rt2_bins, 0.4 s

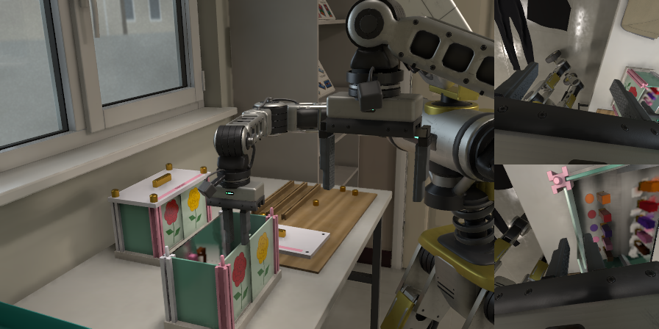R 488 -61 198, 0 0 -100, 79 -62 0, 23. L 380 301 413, 0 0 -100, 71 -71 0, 110. Base. Camera 686 859 626, -23 -93 -28, -97 25 -4

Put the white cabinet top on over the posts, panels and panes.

0 107 105 168 129 127 98 177 128 128 128 128 128 128 0 128 128 128
